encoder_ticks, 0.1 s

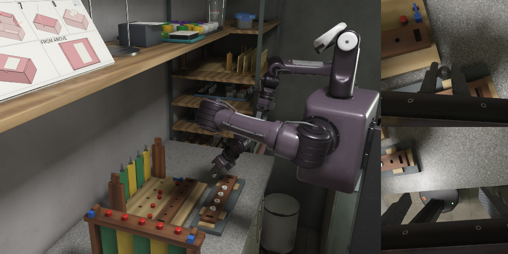R joints 143 74 -137 107 -79 27 116, 440 -345 232, 5 29 -95, 11 -95 -29, 110. L joints 98 5 -116 100 -61 -33 -6, 516 -45 96, 59 -8 -80, -14 -99 0, 21. Torso joints 838. Base. Camera -130 1121 828, 51 -78 -37, -84 -55 0
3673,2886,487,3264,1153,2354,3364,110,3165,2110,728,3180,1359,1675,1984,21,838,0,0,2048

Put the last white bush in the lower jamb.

3673,2885,488,3263,1154,2354,3365,110,3154,2071,748,3220,1307,1648,2049,0,838,0,0,2048
